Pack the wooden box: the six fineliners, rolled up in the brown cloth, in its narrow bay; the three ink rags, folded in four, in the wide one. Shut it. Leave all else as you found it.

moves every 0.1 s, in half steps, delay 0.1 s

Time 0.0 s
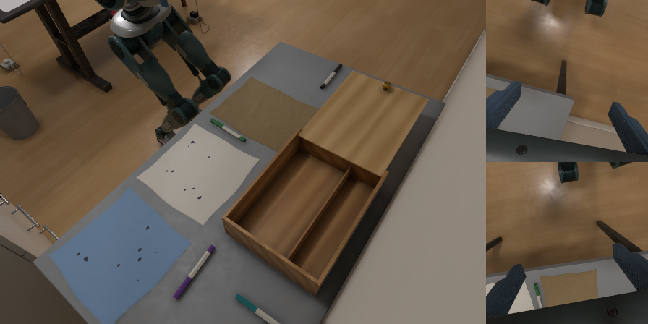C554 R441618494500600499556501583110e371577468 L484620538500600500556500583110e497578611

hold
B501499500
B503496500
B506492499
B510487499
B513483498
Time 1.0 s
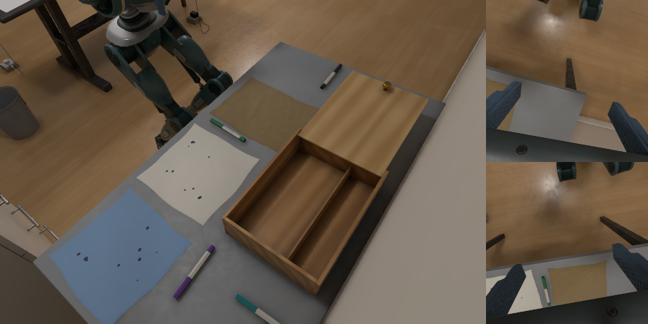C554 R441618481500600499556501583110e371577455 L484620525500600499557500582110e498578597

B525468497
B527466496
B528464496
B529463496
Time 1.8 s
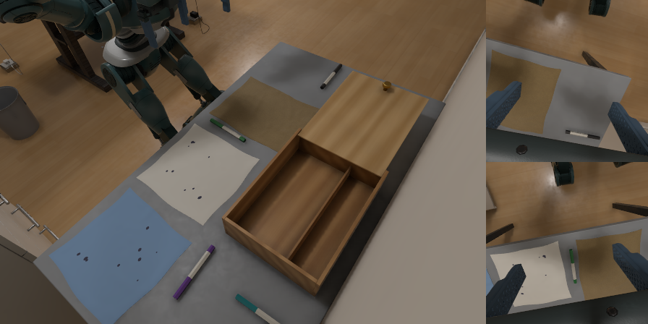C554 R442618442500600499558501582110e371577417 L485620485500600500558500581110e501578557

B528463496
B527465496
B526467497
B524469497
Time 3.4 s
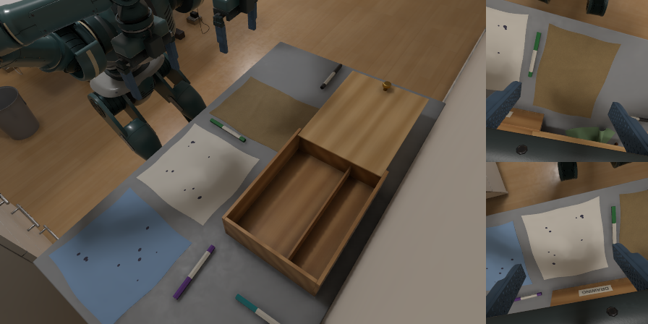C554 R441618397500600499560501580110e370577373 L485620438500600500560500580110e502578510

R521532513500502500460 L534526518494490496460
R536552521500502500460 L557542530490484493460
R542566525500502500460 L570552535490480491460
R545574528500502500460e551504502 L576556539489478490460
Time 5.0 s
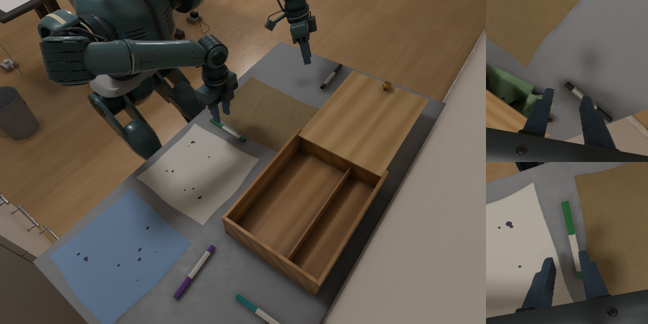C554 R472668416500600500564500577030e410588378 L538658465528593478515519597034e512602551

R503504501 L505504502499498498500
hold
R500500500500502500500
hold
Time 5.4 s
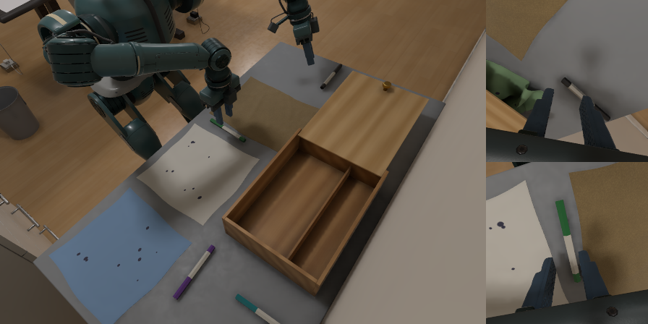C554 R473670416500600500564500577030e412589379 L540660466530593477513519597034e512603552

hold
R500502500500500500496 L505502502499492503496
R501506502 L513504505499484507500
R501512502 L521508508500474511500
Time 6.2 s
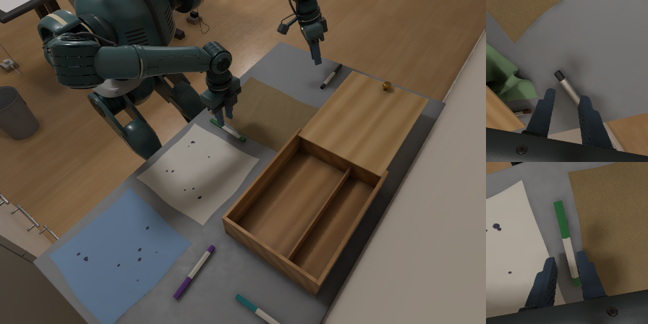C554 R473673417500600500564500577026e413590379 L546662468525595484488520597030e513604549

R500516500 L527510512499464513500
R501516502 L526510510499464513500
R501516502 L526508510499464513500e504494479
R502514499 L526508510499464513500e504496479
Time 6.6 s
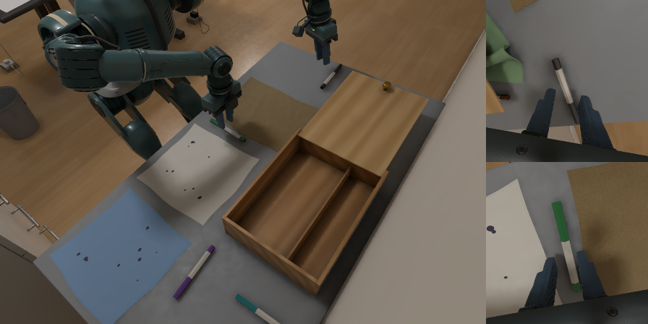C554 R473676417500600500564500577026e414592379 L552664470518598489459518590030e514605546

R500514500 L528508509499464513500
R500514500 L526514508499464513500
R500516500 L523518507501464513500
R500514500e506500504 L518526505502468510500
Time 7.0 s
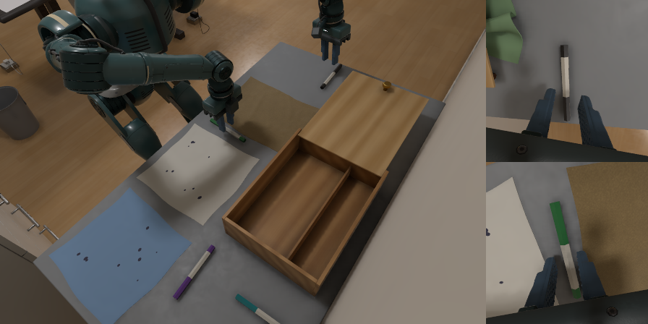C554 R473679417500600500564500577026e415593379 L557666472510599493435512575030e515605542

R500512500 L512534503503472507500
R500508500 L510532502502478505500
R500506500 L506524499502486504500
L502512499
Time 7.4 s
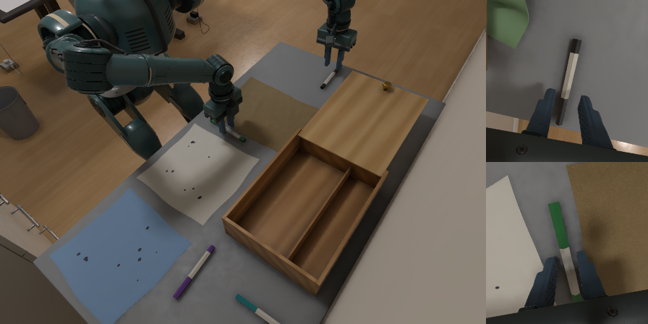C554 R473682417500600500564500577026e416594379 L560672473505600496420506560030e516608537

L500504500500498500500
hold
hold
hold
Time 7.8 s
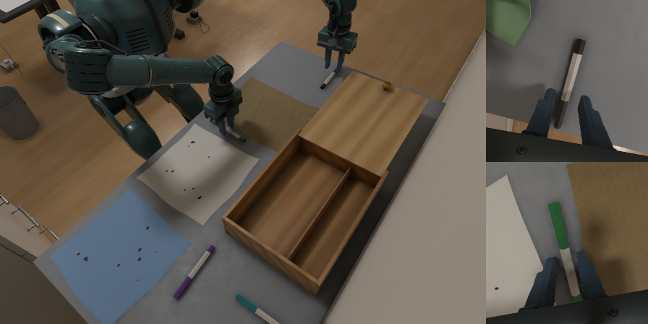C554 R474682417500600500564500577026e416594379 L561674473504600497418505557030e517609536

R500502500
R500504500
R500504500
R500504500
R500504500
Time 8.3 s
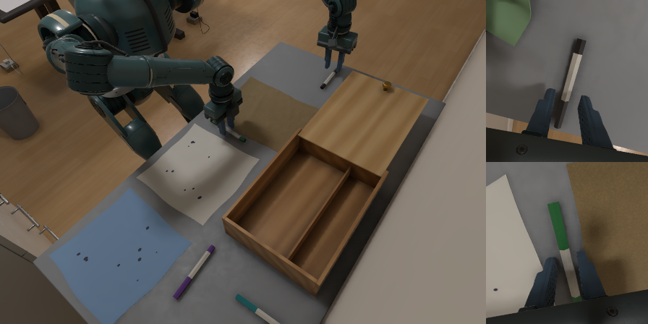C554 R474683417500600500564500577026e416594379 L561674473504600497418505557030e517609536

R500504500
R500504500
R500504500
R500504500
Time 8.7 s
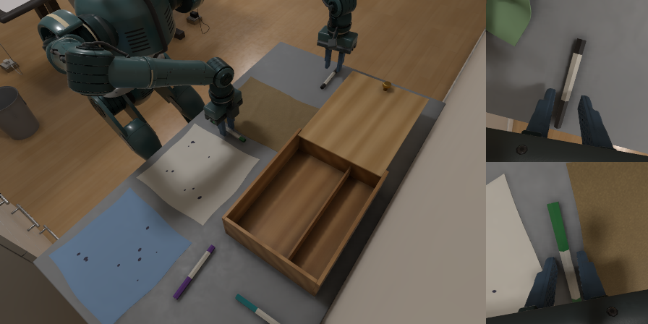C554 R474683417500600500564500577026e417595379 L561674473504600497418505557030e517609536

R500504500
R500504500
R500504500
R500500500
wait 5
R500498500
hold
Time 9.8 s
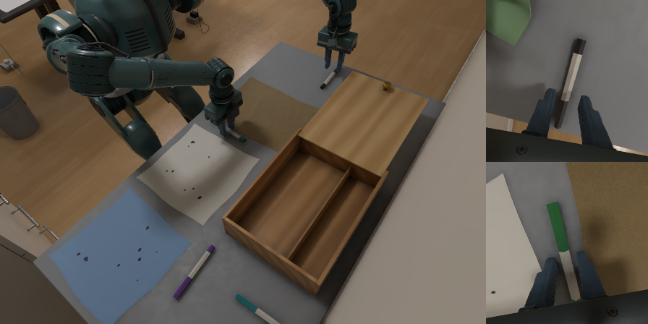C554 R474684417500600500564500577026e417595379 L561674473504600497418505557030e517609536

R500498500
hold
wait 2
L500530500501500502496
L501556502503502503500
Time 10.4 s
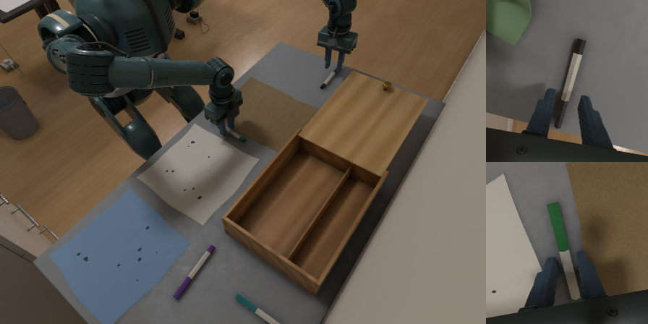C554 R474683417500600500564500577026e417595379 L561674473504600497418505557030e517609536

L501544502
L500514500500500500500
hold
hold
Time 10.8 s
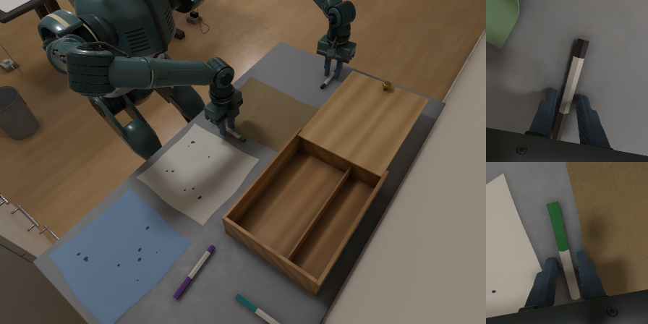C554 R474683417500600500564500577026e417595379 L561682473503600498419503558026e517612534

R500500500
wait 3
L500502500
L500504500
hold
L500504500
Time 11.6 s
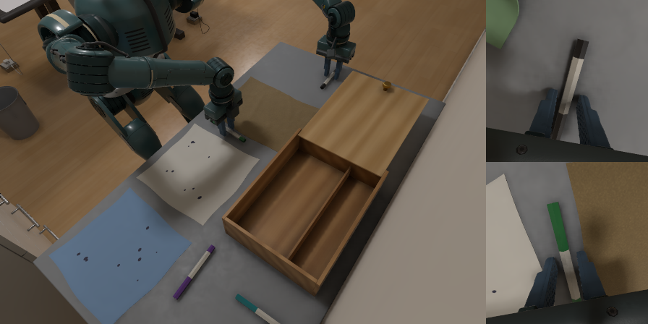C554 R474683417500600500564500577026e417595379 L561682473503600498419503558026e517612535

L500504500
L500504500
L500504500
L500504500
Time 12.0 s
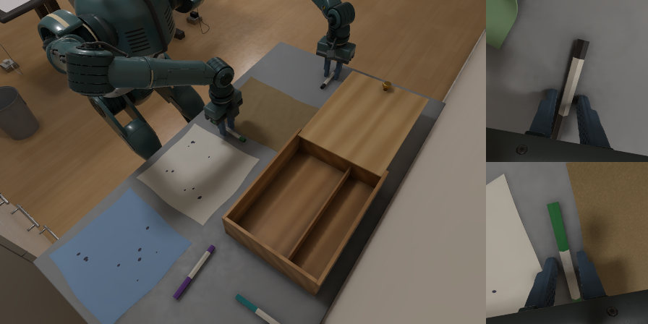C554 R474683417500600500564500577026e417595379 L561683473503600498418503558026e517613535

L500504500
L500500500
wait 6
L500498500
hold
L500498500
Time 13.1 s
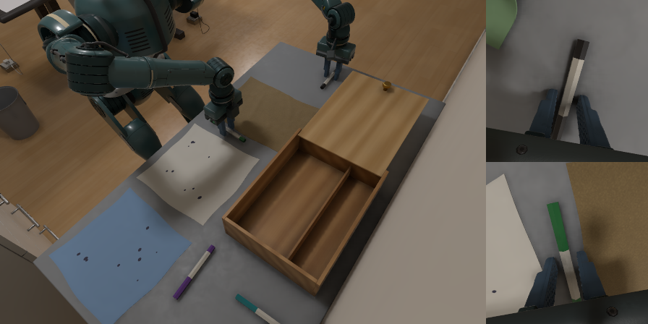C554 R474683417500600500564500577026e417595379 L561683473503600498419503558026e517613534

hold
hold
R500500500500500500496 L500500500500500500496
hold
R500500500500500500496 L500500500500500500496
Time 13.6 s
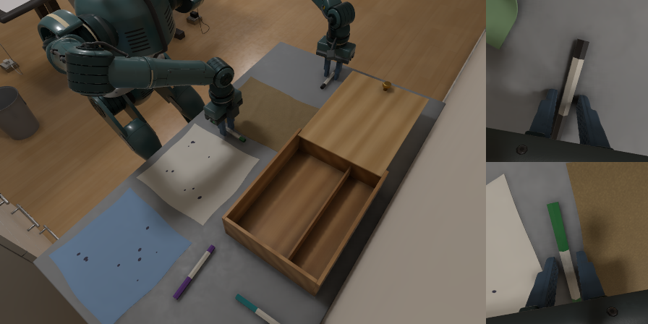C554 R474683417500600500564500577022e417595379 L561683473503600498419503558022e517613535

hold
R500500500500500500496 L500500500500500500496
hold
R500500500500500500496 L500500500500500500496
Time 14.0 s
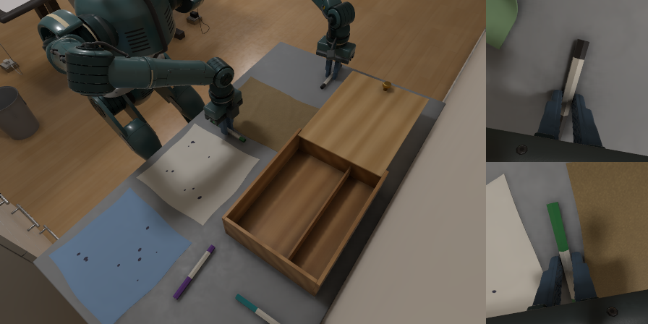C554 R474683417500600500564500577014e417595379 L561683473503600498419503558014e517613535

hold
R500500500500500500497 L500500500500500500496
hold
R500500500500500500497
R500500500500500500497
R500500500500500500497
R500496500500500500497
R501478502500504500497 L500496500
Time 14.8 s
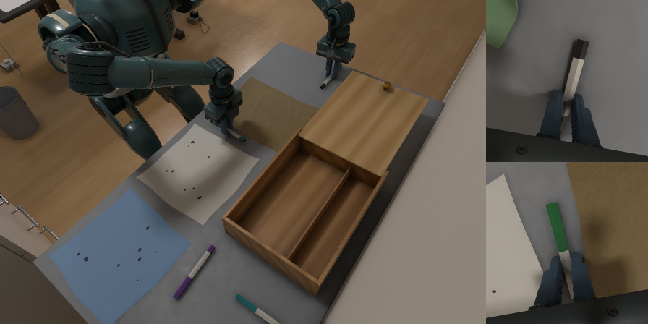C554 R474683417500600500564500577012e417595379 L561683473503600498419503558012e517613535

R504460505500510500497 L500492500
R509458511500520500497 L500488500
R512466517500530500497 L501486502
R514478522500536500497 L501484502
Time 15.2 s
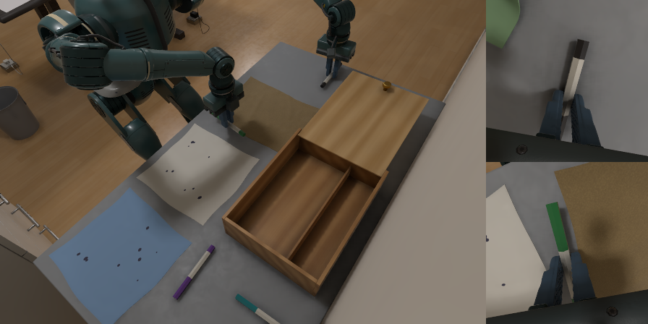C554 R475676419500600500572500570012e416592380 L561681473503600498419503558012e517612535

R515486524500538500497 L498484501
R516492526500538500505 L496486502
R517492523500538500500e518484527 L497486503
R518492525500538500500 L497486503
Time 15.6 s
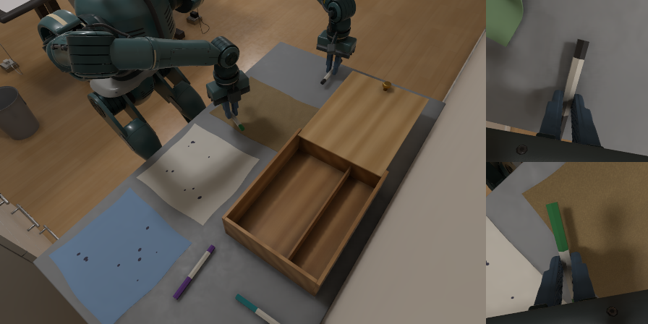C554 R478673424500600500588500547012e419589384 L560678474503600498419503558012e517611536

R516492526500538500500 L496486502
R515492524500540500500 L496488502
R517490523500540500500 L495488504501502502500
R516492526500538500500 L495486504
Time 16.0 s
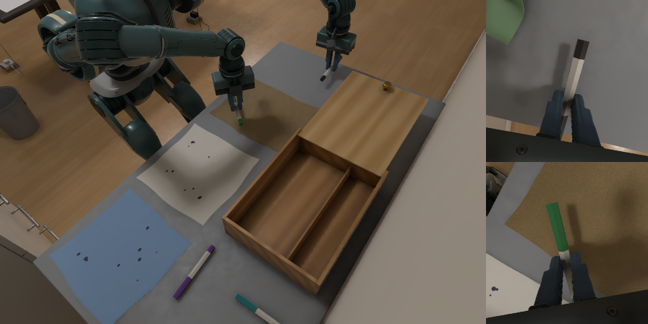C554 R482671429500600500598500519012e423586390 L560675474503600498419503558012e517609537

R518496525500538500500 L495486504
R517502523500538500500 L495488504
R519508522500538500500 L494488507501500502500
R519510522500540500500e520498530 L492488508
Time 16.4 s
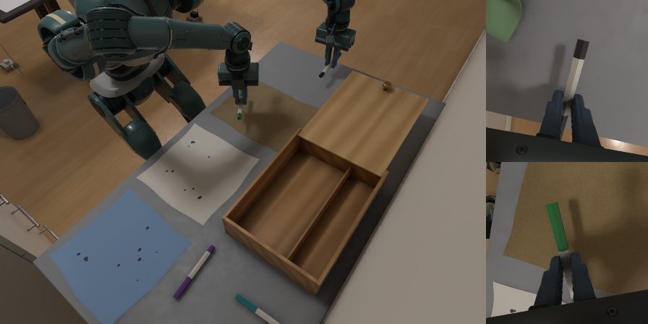C554 R485671435500600500599500490012e427585396 L559672475502600498419503559012e516608538

R519510522500540500500e518498531 L492488508503502501500
R519510522500538500500e517500529 L492488508
R519510522500538500500 L492490508
R519510522500538500500 L492490508501500502500
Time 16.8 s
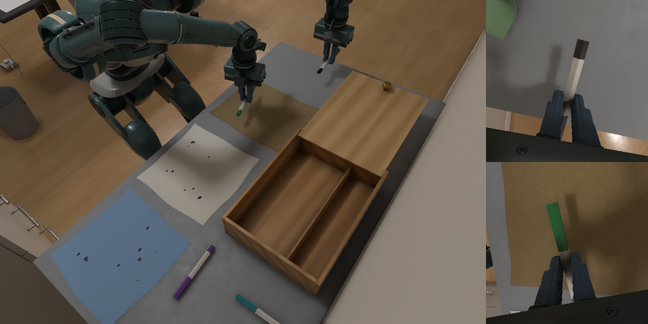C554 R489673439500600500592500461012e431585402 L557669477501600499420502559012e516607540

R517512523500536500500 L492490508
R514520518502530499500 L492490506501502502500
R509530511499520498500 L493492505
R504536505500510500500 L495494504
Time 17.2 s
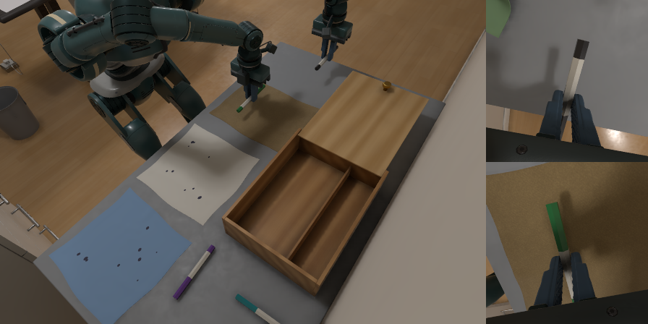C554 R493677444500600500580500439012e435587408 L555667479500600500420500560012e515606542

R503534501e511530491 L497496503
R500522500e507526486
hold
hold
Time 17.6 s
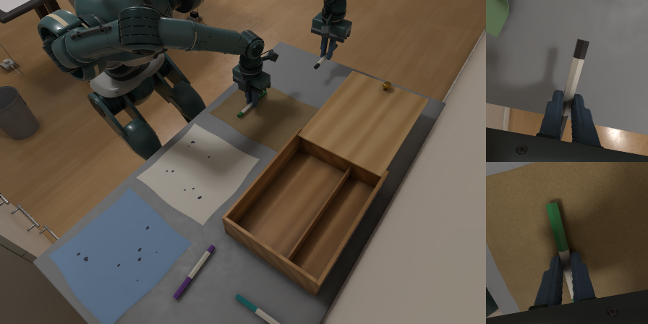C554 R493683444500600500578500438012e437592407 L555666479500600500420500560012e515606543

hold
R499500498500500500510 L500500500
R500500500500500500507
hold
